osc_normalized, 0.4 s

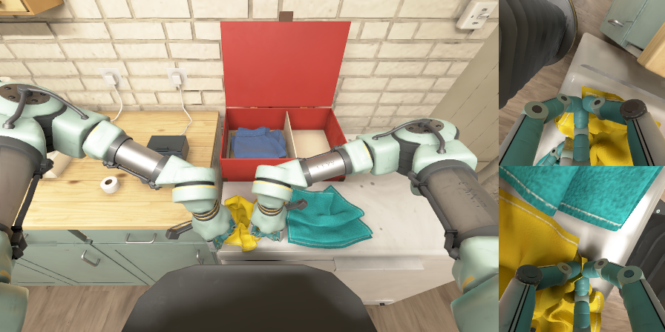R 371 -49 13, 0 0 -100, -97 24 0, 2, tips 0 -10 143, 7 3 142, -8 4 143. L 343 78 41, 0 -10 -99, 58 81 -9, 0, tips 0 9 143, 5 -4 143, -6 -4 142. Base. Head 0 48. Camera 105 0 601, 67 0 -75, 0 -100 0

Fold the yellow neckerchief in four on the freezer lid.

[-0.011, -0.049, 0.130, 0.000, 0.000, 0.000, 0.81, 0.000, 0.000, 0.000, 0.000, 0.000, 0.000, 0.000, 0.000, 0.000, 0.000, 0.000, 0.000, 0.000, 0.000, 0.000, 0.76, 0.000, 0.000, 0.000, 0.000, 0.000, 0.000, 0.000, 0.000, 0.000, 0.000, 0.000, 0.000, 0.000, 0.000]
